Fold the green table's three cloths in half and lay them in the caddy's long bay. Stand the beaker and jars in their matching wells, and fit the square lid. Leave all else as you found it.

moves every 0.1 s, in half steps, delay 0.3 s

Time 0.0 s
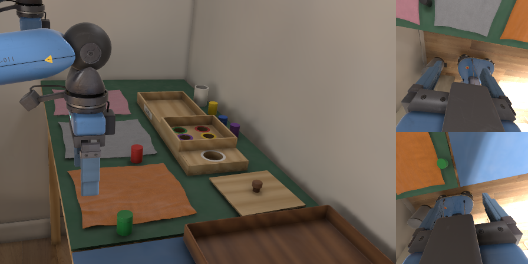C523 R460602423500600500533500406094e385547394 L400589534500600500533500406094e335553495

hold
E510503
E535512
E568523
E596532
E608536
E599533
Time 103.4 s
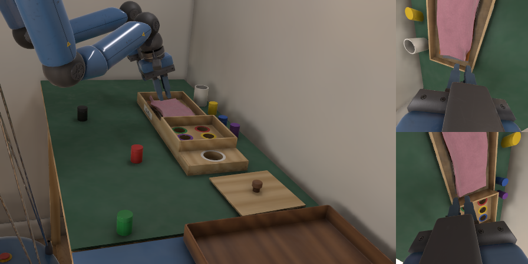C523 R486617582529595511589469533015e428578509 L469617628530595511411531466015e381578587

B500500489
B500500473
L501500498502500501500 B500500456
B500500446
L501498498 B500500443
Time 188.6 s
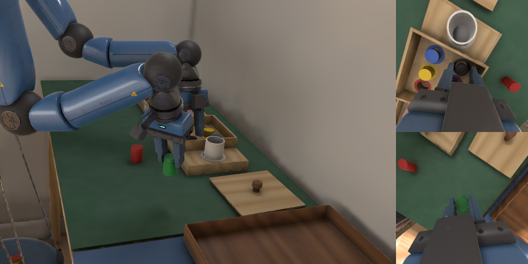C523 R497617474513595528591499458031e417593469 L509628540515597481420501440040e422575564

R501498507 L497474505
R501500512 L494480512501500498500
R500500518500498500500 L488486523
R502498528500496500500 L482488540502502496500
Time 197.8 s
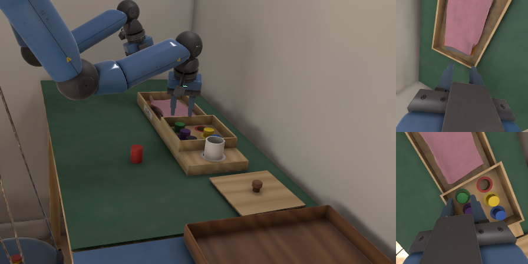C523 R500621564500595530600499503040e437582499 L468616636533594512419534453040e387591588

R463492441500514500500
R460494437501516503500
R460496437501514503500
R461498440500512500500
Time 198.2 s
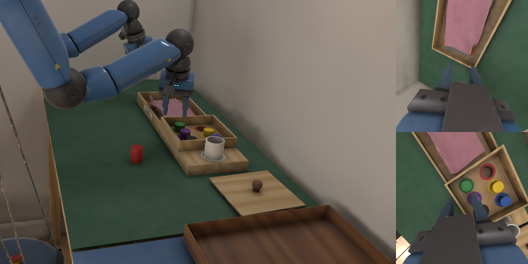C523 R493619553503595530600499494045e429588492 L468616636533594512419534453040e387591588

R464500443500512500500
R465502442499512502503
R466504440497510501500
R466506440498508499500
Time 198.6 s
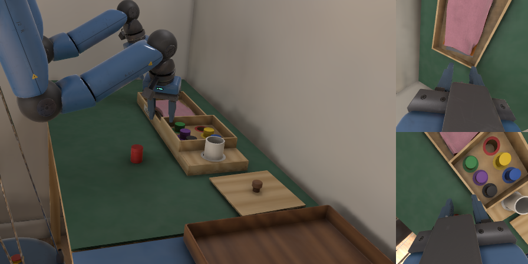C523 R485619540505595531599500484045e418592482 L468616636533594512419534453040e387591588

R466508443500508500500
R468510448500508500500
R473510460500506500500
R481510472500504500500
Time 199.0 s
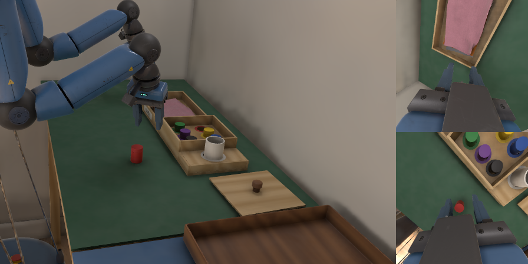C523 R478620528507595530597500477048e410594477 L468616636533594512419534453040e387591588

R488512485
R492514494
R495514497
R496514498
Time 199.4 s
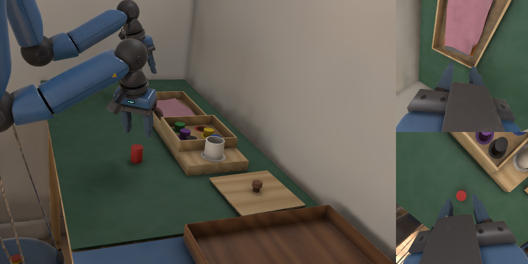C523 R472622520509595530596500473048e400594471 L468616636533594512419534453040e387591588

hold
R498502499
hold
hold
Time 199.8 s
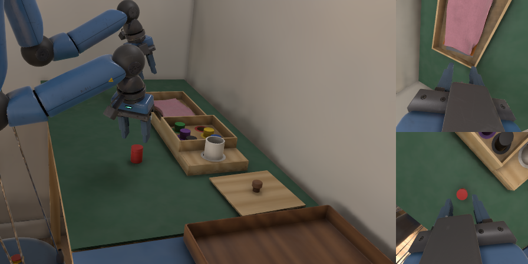C523 R471625519508595530596500473048e398594470 L468616636533594512419534453040e387591588

R503510504
R504520506
R503526508
R504530511
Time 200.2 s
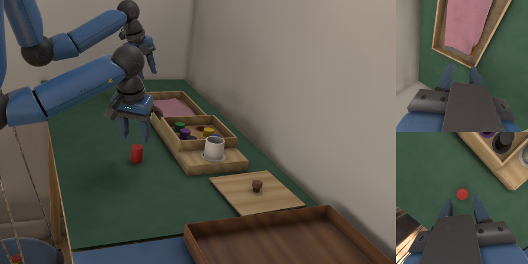C523 R472626520509595530596500473048e398594470 L468616636533594512419534453040e387591588

R504528511
R503522508
R502516505
R501512503
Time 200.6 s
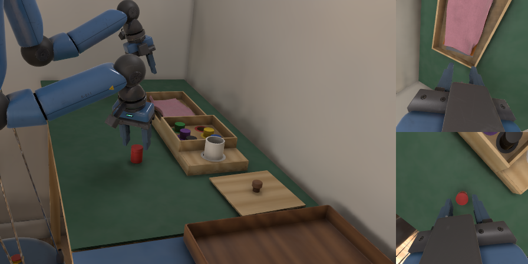C523 R472632522508595530596500473048e398594470 L468616636533594512419534453040e387591588

R499508502
R499506502
R501506503
hold
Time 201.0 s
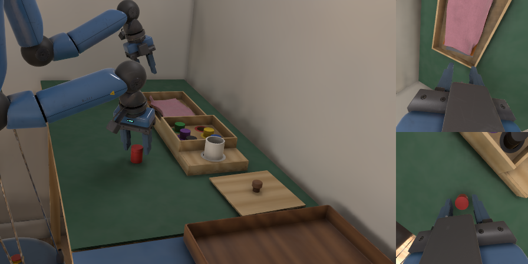C523 R473635523509595530596500473048e398594470 L468616636533594512419534453040e387591588

hold
R500500500
hold
hold
R500500500500500500496
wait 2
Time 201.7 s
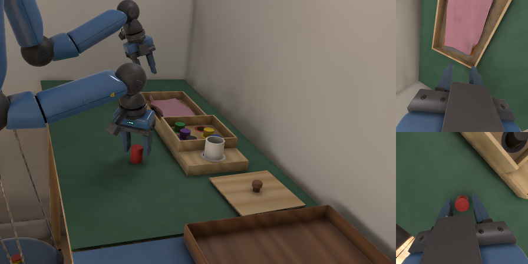C523 R473636523509595530596500473048e398594470 L468616636533594512419534453040e387591588

hold
R498498499500500500496
hold
R500500500500500500496
hold
R500500500500500500496
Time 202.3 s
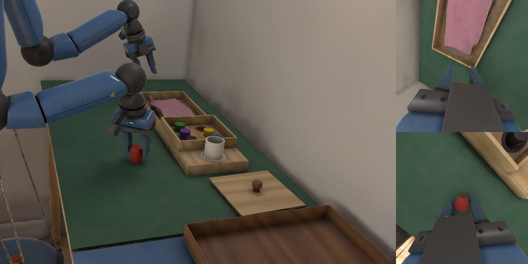C523 R473636523509595530596500473040e398594470 L468616636533594512419534453040e387591588

hold
R500500500500500500496
hold
hold
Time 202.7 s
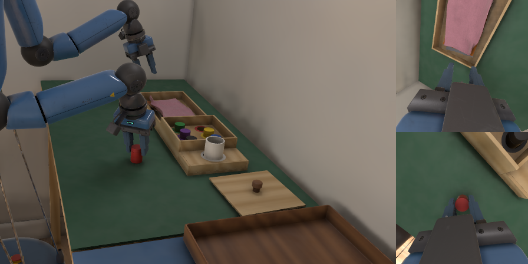C523 R473636523508595530596500473032e398594470 L468616636533594512419534453040e387591588

hold
R500490500500500500496
R500480500
R502474501500498500500
R503470504500496500500
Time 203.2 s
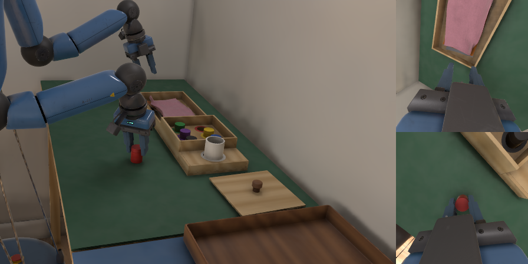C523 R473636523509595530596500473031e398594470 L468616636533594512419534453040e387591588

R505466507
R512460513500496500500
R519456521500496500500
R523456525500496500500
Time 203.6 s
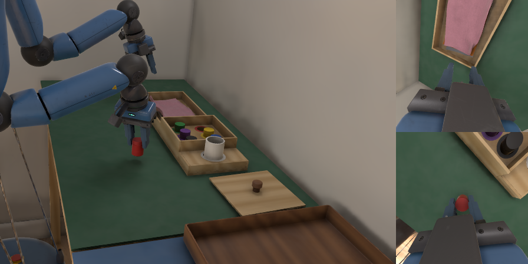C523 R473629524508595530597500475031e400594471 L468616636533594512419534453040e387591588

R526462529500494500500
R528472530500494500500
R529484531500496500500
R530494533500494500500
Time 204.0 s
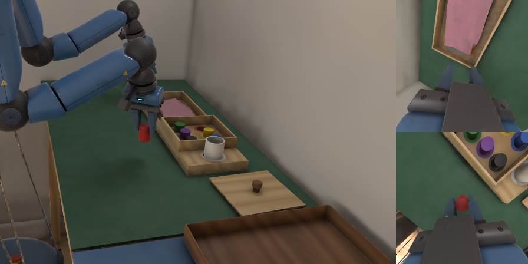C523 R478620529507595530598500479031e409594476 L468616636533594512419534453040e387591588

R535496538500494500500
R539496542500494500500
R542496546500492500500
R545498548500492500500
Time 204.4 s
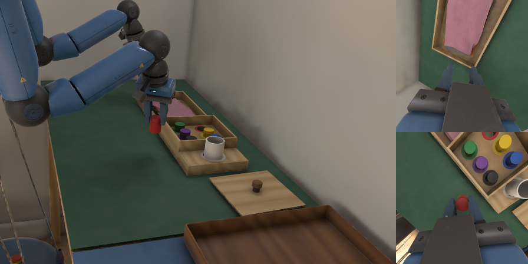C523 R484618536506595530598500483031e416593480 L468616636533594512419534453040e387591588

R547498549501492498500
R546496550501492498500
R546496550500492500500
R544496549500492500500
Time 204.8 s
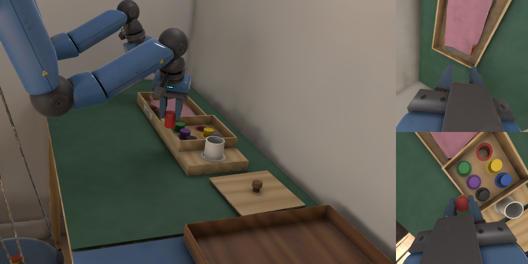C523 R495618547503595530599500489031e430588490 L468616636533594512419534453040e387591588

R544498547501492498500
R542498546501492498500
R539496542500494500500
R536496539500494500500
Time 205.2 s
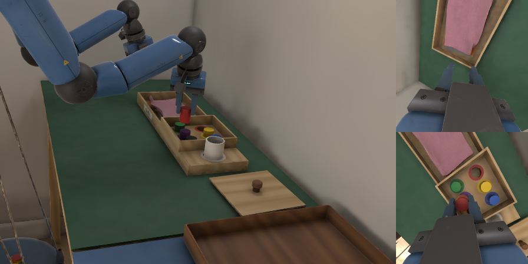C523 R505617558501595530600500495031e440581498 L468616636533594512419534453040e387591588

R530498533501494498500
R526498529501496498500
R520498522500498500500
R512500515500498500500
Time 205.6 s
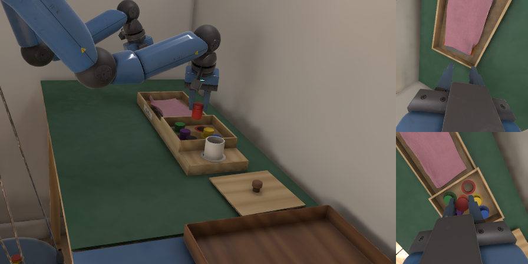C523 R514617567500595530600500501031e449574505 L468616636533594512419534453040e387591588

R508506511
R505512507500498500500
R503520504
R503526504
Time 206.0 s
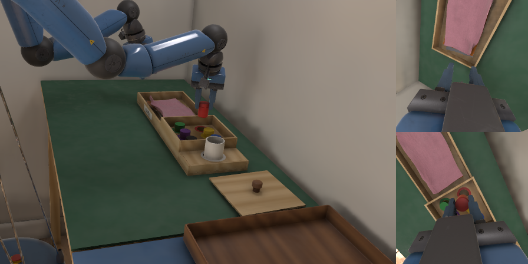C523 R517618571500595530600500502031e452569508 L468616636533594512419534453040e387591588

R501526503
R501522503501498498500
R500518500
R498514499
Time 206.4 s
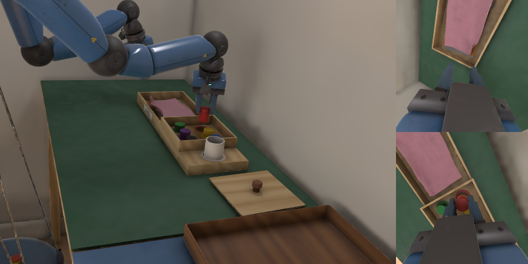C523 R518622572499595530600500503031e453569508 L468616636533594512419534453040e387591588

R500510500
R500508500
R500508500
R500506500
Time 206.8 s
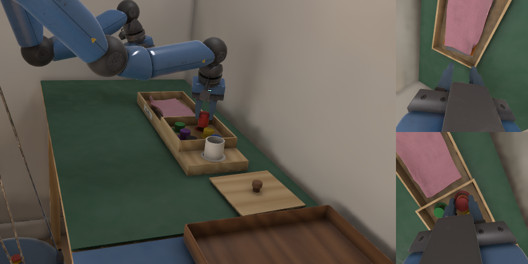C523 R518627572500595530600499504031e453569508 L468616636533594512419534453040e387591588

hold
hold
R498500499
hold
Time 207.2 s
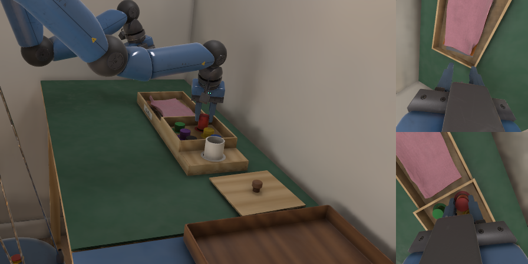C523 R518628572500595530600499504031e453569508 L468616636533594512419534453040e387591588

R499502502
R499504502
R500508500
R499510497
R501508498
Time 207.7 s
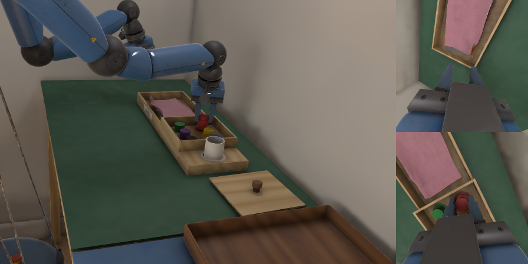C523 R518629573500595530600499504031e453569508 L468616636533594512419534453040e387591588

R500506500
hold
hold
hold
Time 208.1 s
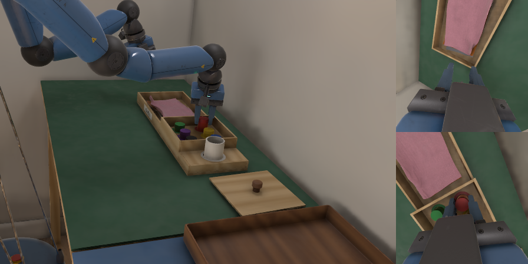C523 R518631572500595530600499504031e453569508 L468616636533594512419534453040e387591588

R498502499
R500506500
R500510500
R500510500
R500510500
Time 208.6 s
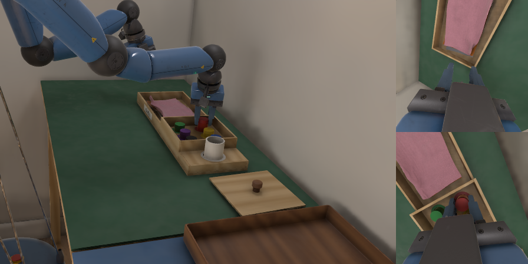C523 R518631572500595530600499504031e453569508 L468616636533594512419534453040e387591588

R500508500
R498506499
R500504500
R500504500
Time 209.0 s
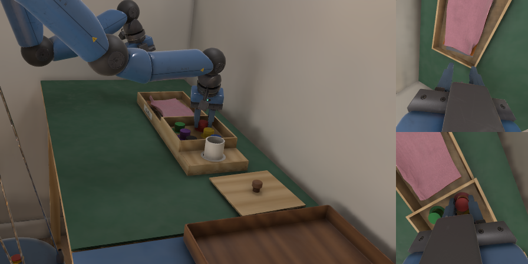C523 R518634572500595530600499504031e453568509 L468616636533594512419534453040e387591588

hold
hold
R500502500499500502510
R500500500499500502509
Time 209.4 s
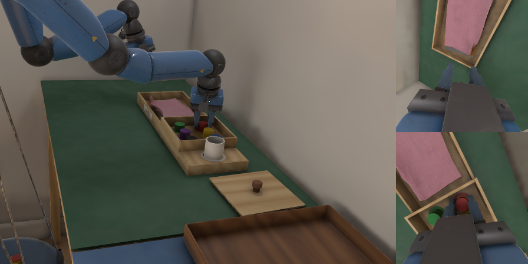C523 R518634572500595530600499504031e453568509 L468616636533594512419534453040e387591588

hold
hold
hold
R498498499
hold
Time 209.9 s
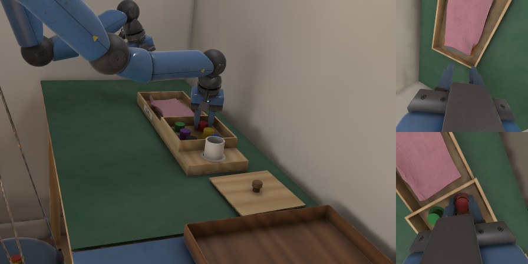C523 R518634573499595530600500504032e454568509 L468616636533594512419534453040e387591588

hold
hold
R500488500
R501476498
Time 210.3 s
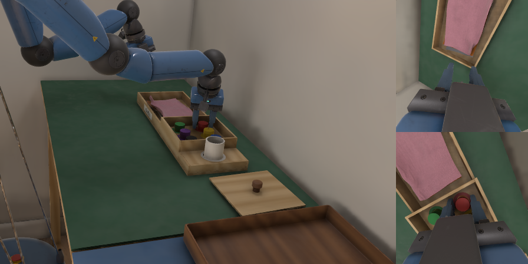C523 R517634572499595530600500504040e453568509 L468616636533594512419534453040e387591588

R501466498
R501462498
R501462498
R501464498
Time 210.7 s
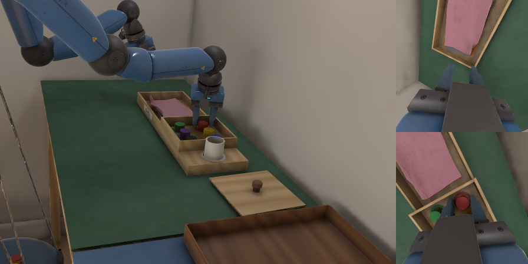C523 R518630572499595530600500504040e453568508 L468616636533594512419534453040e387591588

R499468497
R500474496500502500500
R504482488500504500500
R505486480500506500500
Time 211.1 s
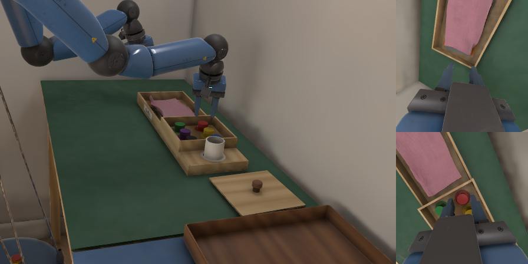C523 R518622572499595530600500504040e453569508 L468616636533594512419534453040e387591588

R509490469500512500500
R514492455500518500503
R519490445500522500500
R521490437500526500500
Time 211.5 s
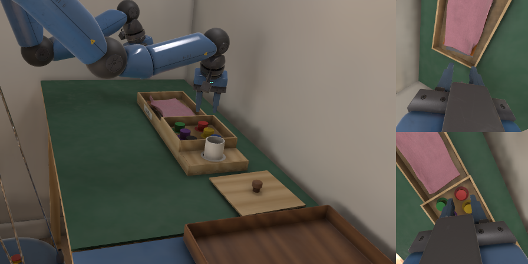C523 R519619567501595530600500498040e452570506 L468616636533594512419534453040e387591588

R525492430500530500500
R525496425497532501500
R526494423497532501500
R525496425500530500500
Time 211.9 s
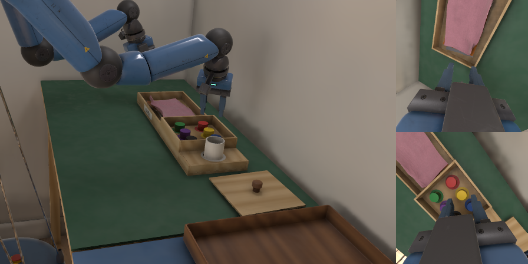C523 R523617556506595530598500481043e451574501 L468616636533594512419534453040e387591588

R526496428500530500500
R524498431497530501500
R525500434497528501500
R525502434500530500500
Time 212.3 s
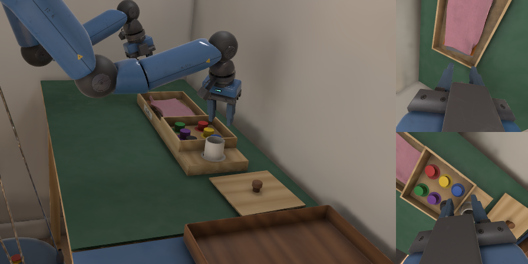C523 R529616537513596527590500455043e450578492 L468616636533594512419534453040e387591588

R526504430500532500500
R526506426497534501500
R527508424497534501500
R527510424500534500500
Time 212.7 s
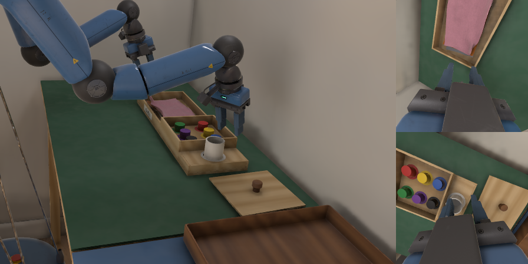C523 R535616522518596522577500436043e450579486 L468616636533594512419534453040e387591588

R527512429500534500500
R525512434500532500500
R524512440498528499500
R520514447497522501500
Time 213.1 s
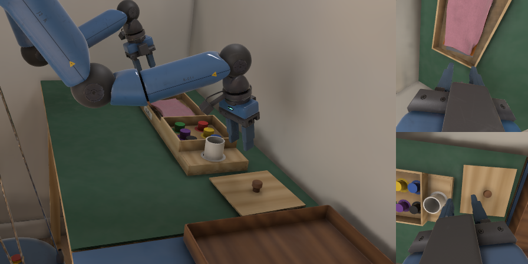C523 R541619505523596516557500418043e451579481 L468616636533594512419534453040e387591588

R515514458500516500500
R511516470500510500500
R510518480
R510518489498502499500
